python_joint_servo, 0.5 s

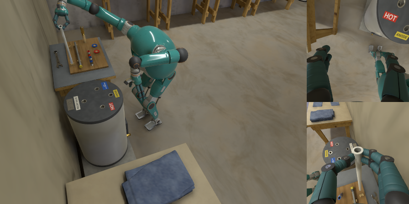R joints 141 74 -75 61 130 -79 53, 635 -209 1261, 43 65 -62, 88 -47 10, 12, tips 0 -15 144, 12 15 146, -12 14 146. L joints 28 127 5 99 -55 90 -72, 424 428 1029, 0 0 -100, 0 -100 0, 126, tips 0 75 145, 12 -74 147, -12 -74 147. Torso joints 379. Base. Camera 943 1296 2001, -42 -54 -73, -81 58 3
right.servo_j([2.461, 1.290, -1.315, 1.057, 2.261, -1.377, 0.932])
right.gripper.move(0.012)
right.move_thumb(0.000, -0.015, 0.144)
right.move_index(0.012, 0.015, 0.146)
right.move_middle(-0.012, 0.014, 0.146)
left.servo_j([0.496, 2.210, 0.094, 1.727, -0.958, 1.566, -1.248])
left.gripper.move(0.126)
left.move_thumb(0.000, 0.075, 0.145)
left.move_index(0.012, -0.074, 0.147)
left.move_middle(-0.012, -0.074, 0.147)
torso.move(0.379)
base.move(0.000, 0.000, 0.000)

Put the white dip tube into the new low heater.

right.servo_j([2.463, 1.158, -1.290, 1.155, 2.317, -1.227, 1.058])
right.gripper.move(0.000)
right.move_thumb(0.000, 0.005, 0.134)
right.move_index(0.012, -0.002, 0.139)
right.move_middle(-0.012, -0.002, 0.139)
left.servo_j([0.498, 2.210, 0.094, 1.726, -0.958, 1.567, -1.248])
